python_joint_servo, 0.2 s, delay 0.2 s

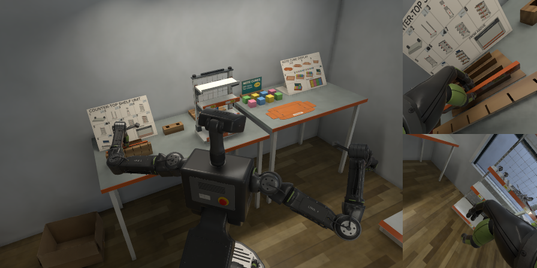R joints 143 113 -97 114 68 -99 21, 289 -580 938, 7 -5 -100, 86 -50 8, 42, tips 15 18 124, 24 75 125, 6 75 125, -10 40 66, -21 39 59. L joints 119 104 -105 76 70 -68 19, 317 738 816, -3 -4 -100, -70 -71 5, 5, tips 15 -37 125, 24 -57 125, 6 -57 125, -10 -40 58, -21 -40 53. Torso joints 239. Base. Camera -837 -321 1798, 77 35 -53, 37 -93 -7
right.servo_j([2.488, 1.975, -1.684, 1.995, 1.180, -1.728, 0.373])
right.gripper.move(0.042)
right.move_thumb(0.015, 0.018, 0.124)
right.move_index(0.024, 0.075, 0.125)
right.move_middle(0.006, 0.075, 0.125)
right.move_ring(-0.010, 0.040, 0.066)
right.move_little(-0.021, 0.039, 0.059)
left.servo_j([2.070, 1.808, -1.837, 1.329, 1.224, -1.189, 0.329])
left.gripper.move(0.005)
left.move_thumb(0.015, -0.037, 0.125)
left.move_index(0.024, -0.057, 0.125)
left.move_middle(0.006, -0.057, 0.125)
left.move_ring(-0.010, -0.040, 0.058)
left.move_little(-0.021, -0.040, 0.053)
torso.move(0.239)
base.move(0.000, 0.000, 0.000)

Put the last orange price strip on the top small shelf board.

right.move_middle(0.006, 0.076, 0.125)
right.move_little(-0.021, 0.040, 0.059)
left.servo_j([2.076, 1.784, -1.751, 1.317, 1.212, -1.279, 0.306])
left.gripper.move(0.000)
left.move_thumb(0.016, -0.049, 0.121)
left.move_index(0.023, -0.052, 0.124)
left.move_middle(0.005, -0.052, 0.123)
left.move_ring(-0.010, -0.041, 0.057)
left.move_little(-0.021, -0.041, 0.051)
